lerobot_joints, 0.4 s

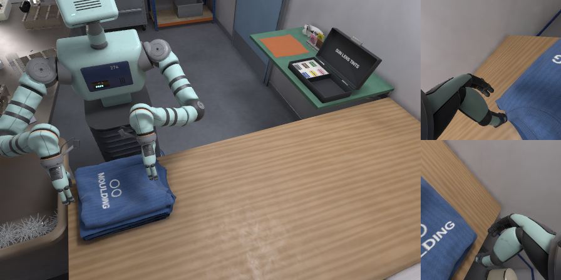R joints 55 47 -27 109 81 -117 86, 550 -198 201, 0 0 -100, 100 0 0, 49, tips 12 8 104, 17 70 105, 4 70 105. L joints 63 28 -35 103 76 -129 100, 549 72 200, 0 0 -100, -100 0 0, 49, tips 13 -9 104, 18 -70 105, 3 -70 105. Torso joints 245. Base. Camera 1114 66 985, -61 25 -75, 35 94 3
{"right_j1.pos": 54.8, "right_j2.pos": 46.6, "right_j3.pos": -27.2, "right_j4.pos": 109.2, "right_j5.pos": 80.6, "right_j6.pos": -117.0, "right_j7.pos": 86.3, "right_grip.pos": 60, "right_thumb_x.pos": 12.5, "right_thumb_y.pos": 8.4, "right_thumb_z.pos": 104.4, "right_index_x.pos": 17.4, "right_index_y.pos": 69.7, "right_index_z.pos": 105.2, "right_middle_x.pos": 3.6, "right_middle_y.pos": 69.6, "right_middle_z.pos": 105.0, "left_j1.pos": 63.5, "left_j2.pos": 27.5, "left_j3.pos": -34.6, "left_j4.pos": 102.6, "left_j5.pos": 76.1, "left_j6.pos": -129.0, "left_j7.pos": 100.1, "left_grip.pos": 61, "left_thumb_x.pos": 12.8, "left_thumb_y.pos": -8.6, "left_thumb_z.pos": 104.3, "left_index_x.pos": 17.5, "left_index_y.pos": -70.0, "left_index_z.pos": 104.9, "left_middle_x.pos": 3.3, "left_middle_y.pos": -70.4, "left_middle_z.pos": 105.1, "t1.pos": 244.9, "forward.pos": 0.0, "left.pos": 0.0, "turn_left.pos": 0.0}

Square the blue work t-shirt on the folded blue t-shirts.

{"right_j1.pos": 54.6, "right_j2.pos": 47.2, "right_j3.pos": -27.1, "right_j4.pos": 110.7, "right_j5.pos": 81.4, "right_j6.pos": -117.8, "right_j7.pos": 87.5, "right_grip.pos": 60, "right_thumb_x.pos": 12.8, "right_thumb_y.pos": 7.7, "right_thumb_z.pos": 104.7, "right_index_x.pos": 17.4, "right_index_y.pos": 69.5, "right_index_z.pos": 105.2, "right_middle_x.pos": 3.6, "right_middle_y.pos": 69.4, "right_middle_z.pos": 105.0, "left_j1.pos": 63.4, "left_j2.pos": 27.8, "left_j3.pos": -34.7, "left_j4.pos": 104.0, "left_j5.pos": 77.1, "left_j6.pos": -130.5, "left_j7.pos": 101.6, "left_grip.pos": 61, "left_thumb_x.pos": 12.8, "left_thumb_y.pos": -8.6, "left_thumb_z.pos": 104.2, "left_index_x.pos": 17.6, "left_index_y.pos": -70.5, "left_index_z.pos": 105.0, "left_middle_x.pos": 3.2, "left_middle_y.pos": -70.4, "left_middle_z.pos": 105.1, "t1.pos": 245.0, "forward.pos": 83.9, "left.pos": 0.0, "turn_left.pos": 0.0}
